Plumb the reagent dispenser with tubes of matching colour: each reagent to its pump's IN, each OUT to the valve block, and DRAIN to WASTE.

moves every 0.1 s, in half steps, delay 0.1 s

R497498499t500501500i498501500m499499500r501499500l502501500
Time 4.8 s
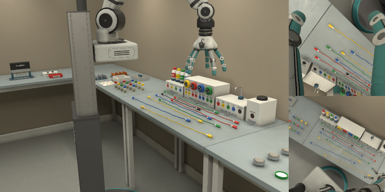C516 R564561571500600500473500596158t500410647i585472647m553573647r447573647l415472647e495426591

Rt500508501i492503502m495493502r505493502l508503502
Rt500530507i474509506m488484505r516478506l526509506
Rt500543506i474508505m488483504r516478505l526508505
Rt500544503i474508504m489485503r516478504l526508504
Rt500548492i480506500m492489500r512483500l520506500
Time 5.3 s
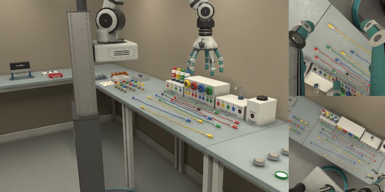C516 R564561571500600500473500596105t500450653i560481652m541556651r463551652l440481652e495426591

Rt500547482i485505499m494491499r509487499l515505499
Rt500544474i489504497m495493498r507490497l511504497
Rt500536470i491503497m495493498r506492497l509503497
Rt500527474i492503497m495493498r505493497l508503497
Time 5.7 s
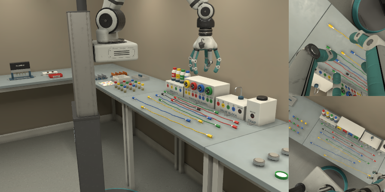C516 R564561571500600500473500596054t500499633i545486650m534547650r472538650l455486650e495426591

Rt500521478i494502497m495494497r504494497l506502497
Rt500515484
Rt500509486i498501498l502501498
hold
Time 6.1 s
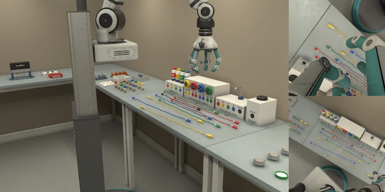C516 R564561571500600500473500596060t500526607i537488647m529540647r477532647l463488647e495426591

hold
Rt500500499
R497498499
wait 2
R497498499 B500501500
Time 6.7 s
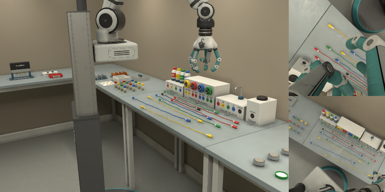C516 R564561571500600500473500596061t500528600i537488646m529540647r477531647l463488646e495425591

B497508500
B491520500
B486532500
B484538500
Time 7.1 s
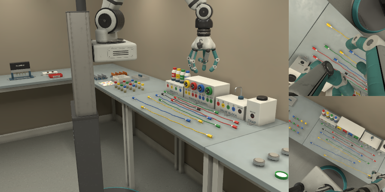C516 R559561577499600500473500596061t500528600i537488646m529540647r477531647l463488646e489425598

B485537499
B488529499
R503502493 B494516500
hold
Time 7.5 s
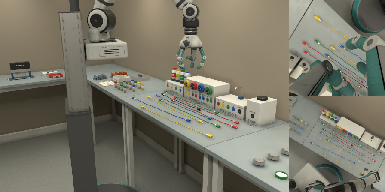C516 R549560589500600500473500596061t500528600i537488646m529540647r477531647l463488646e481425608

hold
hold
hold
hold
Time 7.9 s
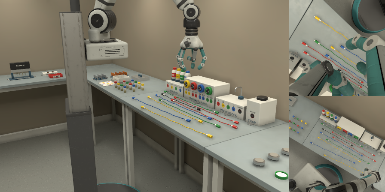C516 R551561587500600500473500596061t500528600i537488646m529540647r477531647l463488646e482425608

hold
hold
hold
hold
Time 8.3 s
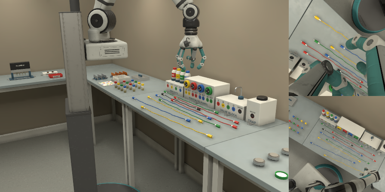C516 R550560588500600500473500596061t500528600i537488646m529540647r477531647l463488646e482425608

hold
hold
R497506499e500508500
R497520499e500522500
R497536499e500536500
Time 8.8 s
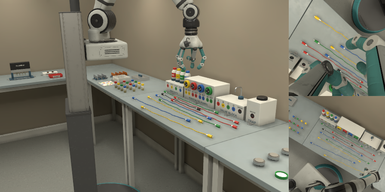C516 R550563588500600500473500596061t500528600i537488646m529540647r477531647l463488646e482427608

R497548499e504544500
R497550499e506546499
R500546500e504544500
R500540500e500542500
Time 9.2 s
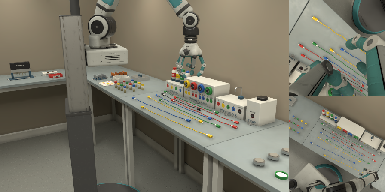C516 R550572588499600500473500596061t500528600i537488646m529540647r477531647l463488646e483437608

R497540499e500542500
R497538499e498540501
R497536499e498540501
R499538498e498540501
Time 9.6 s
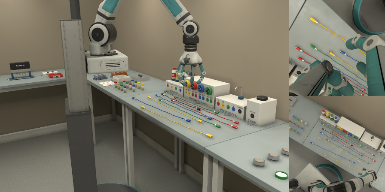C516 R550581588500600500473500596061t500528600i537488646m529540647r477531647l463488646e483446608

R497536499e498540501
R497528499e492536502
R498512501e492522502
hold
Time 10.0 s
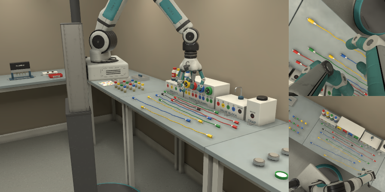C516 R550588588500600500473500596061t500528600i537488646m529540647r477531647l463488646e482453608

hold
hold
hold
Rm497495500r504495500
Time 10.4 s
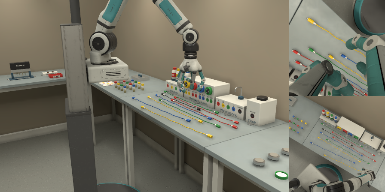C516 R550588588500600500473500596061t500528600i537488646m529540647r477531647l463488646e482453608

Rm494491503r507491502
Rm494491503r511485496
Rm493490502r514481490
Rm491487499r514481489
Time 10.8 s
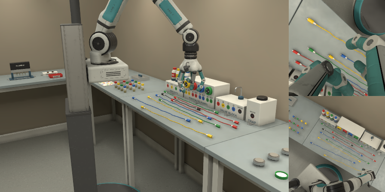C516 R550588588500600500473500596047t500528600i537488646m524533649r485521647l463488646e482453608

Rm490486498r513483487
Rm491488497r512484485
Rr511485484
Rr510486482
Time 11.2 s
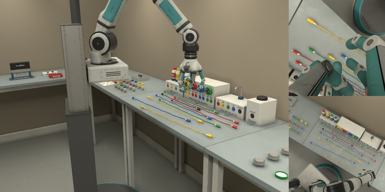C516 R550588588500600500473500596018t500528600i537488646m514519647r500500630l463488646e482453608

Rr509488481
Rr508489480
Rr506491481
Ri490503500m493491499r504494492l510503500
